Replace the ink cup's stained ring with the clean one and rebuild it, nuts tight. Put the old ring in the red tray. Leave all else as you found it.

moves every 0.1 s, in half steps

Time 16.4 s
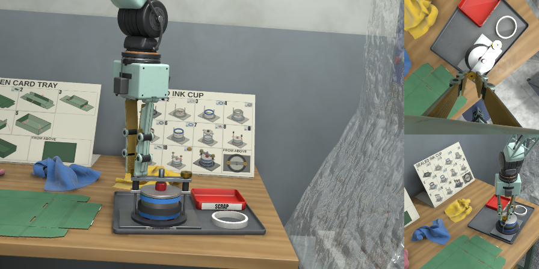C511 R466576548500600499563499423025e416406483

R500500500500500500500
hold
hold
hold
hold
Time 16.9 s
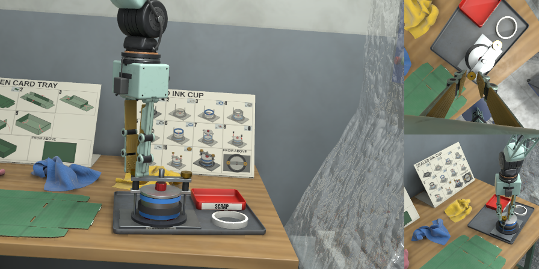C511 R466576548501600500564499423036e416406483

R500500500500534500500
R500500500500568500500
R500500500500580500500
R500500500500582500500
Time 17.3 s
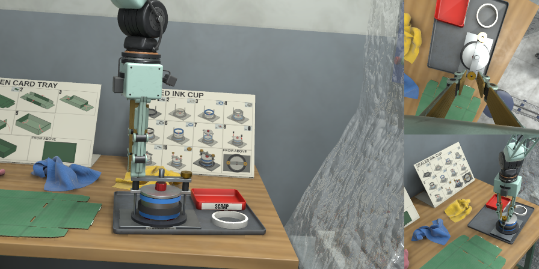C511 R466576548500600499520499402035e416406483

R500500500500580500500
R500500500500580500500
R500500500500580498500
R500500500500580498500
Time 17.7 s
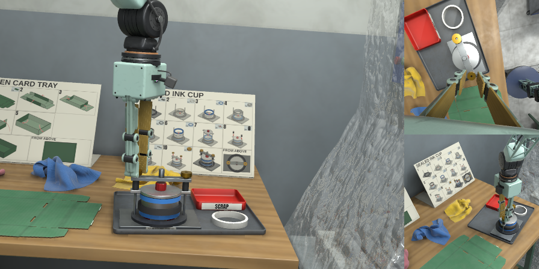C511 R466576548500600499466500406035e416406483

R500500502500580500500
R500500500500580500500
R500500500500580500500
R500500500502580500500
